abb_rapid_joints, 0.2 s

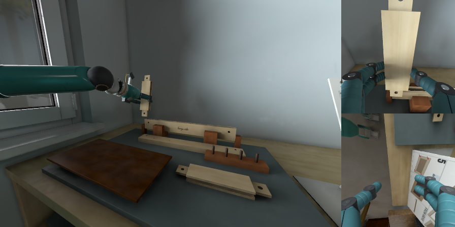R joints 100 57 -68 122 98 -103 71, 368 -145 199, 11 -20 -97, 96 28 5, 66, tips 0 -42 146, 12 41 146, -12 41 146. L joints 13 80 -4 114 22 -48 154, 555 497 198, 91 23 -34, 25 -97 0, 44, tips 0 30 145, 12 -31 146, -12 -31 146. Torso joints 483. Base. Head 37 10. Camera 182 56 235, 79 59 -18, 60 -80 0
T_ROB_R: MoveAbsJ [100.2,56.5,-67.9,121.9,98.4,-103.3,71.0], vmax, fine, tool0;
T_ROB_R: g_MoveTo 65.6;
T_ROB_R: Set_thumb [0.0,-42.1,145.6];
T_ROB_R: Set_index [11.5,40.6,146.5];
T_ROB_R: Set_middle [-11.5,40.6,146.5];
T_ROB_L: MoveAbsJ [13.2,79.6,-4.3,113.7,22.2,-48.1,154.1], vmax, fine, tool0;
T_ROB_L: g_MoveTo 43.7;
T_ROB_L: Set_thumb [0.0,30.2,144.8];
T_ROB_L: Set_index [11.5,-30.7,146.4];
T_ROB_L: Set_middle [-11.5,-30.5,146.4];
Set_torso [482.9];
Set_base [0.0,0.0,0.0];
Set_head [37.0,10.3];

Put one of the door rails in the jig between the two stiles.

T_ROB_R: g_MoveTo 65.7;
T_ROB_R: Set_thumb [0.0,-41.1,145.5];
T_ROB_R: Set_index [11.5,40.8,146.5];
T_ROB_R: Set_middle [-11.5,40.8,146.5];
T_ROB_L: MoveAbsJ [13.2,68.6,-2.1,113.3,8.7,-46.8,152.4], vmax, fine, tool0;
T_ROB_L: g_MoveTo 29.2;
T_ROB_L: Set_thumb [0.0,2.7,135.0];
T_ROB_L: Set_index [11.5,-8.0,139.7];
T_ROB_L: Set_middle [-11.5,-7.9,139.7];
Set_base [-0.1,0.1,0.0];
